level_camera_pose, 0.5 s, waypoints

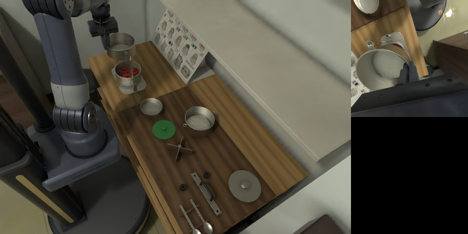R -259 677 875, -2 100 1, -90 -1 -44, 4. Base. Camera 907, 5 80 59, 100 -7 0
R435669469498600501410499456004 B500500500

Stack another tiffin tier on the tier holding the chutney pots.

R439672471499600501410500456000
